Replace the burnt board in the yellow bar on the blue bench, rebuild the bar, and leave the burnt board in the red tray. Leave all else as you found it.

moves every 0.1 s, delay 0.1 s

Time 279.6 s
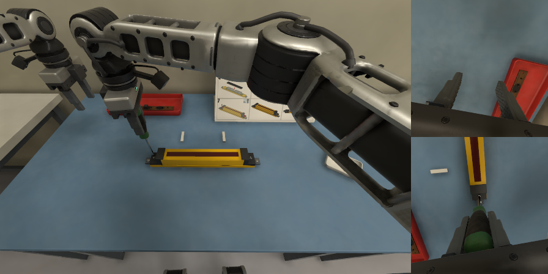C549 R456575325500600500491500400029e525523304 L401580362500600500502500600057e395519290 E498549

R501501501500558500500
R501501500500558500500
R501501500500557499500
R501501500500557499500
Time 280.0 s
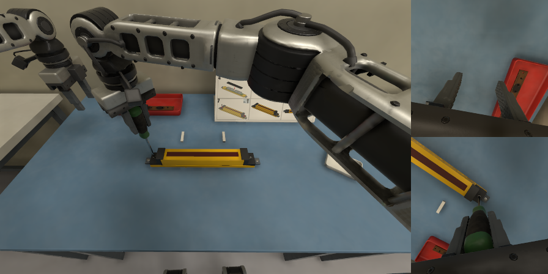C549 R457575326500600500413500452029e526522304 L401580362500600500502500600057e395519290 E498549

R501501500500558499500e499503500
R502501500500558500500
R502501500500557500500
R501501500499553500500
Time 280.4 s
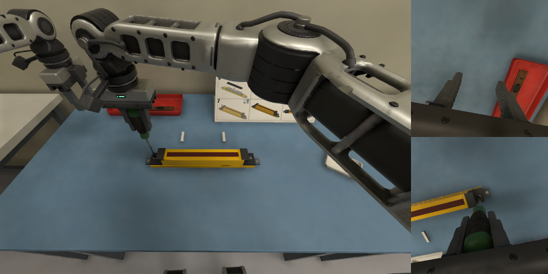C549 R457575326499600500403499525029e527523304 L401581362500600500502500600057e395520290 E498549

R500499499499532499500
R500496499
R500495499500500500500
R500496500500495500500
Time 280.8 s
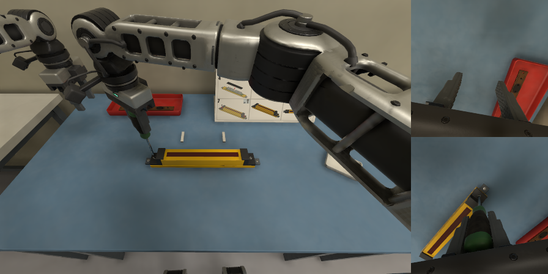C549 R457574325500600500420500560029e526522304 L401581362500600500502500600057e395519290 E498549

R500498501500475500500
R499499500500454500500
R499500500500445500500
R499500500500443500500
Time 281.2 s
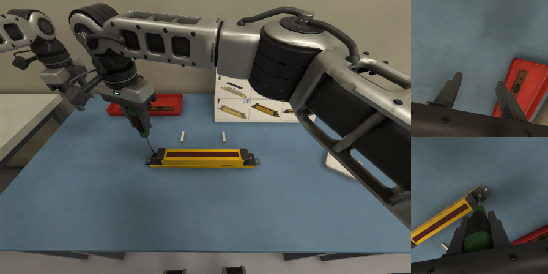C549 R457574326500600500402500517029e526522304 L401581362500600500502500600057e395519290 E498549

R500500500500443500500
R500500500500443500500
R499500500500443500500
R499500499500443500500
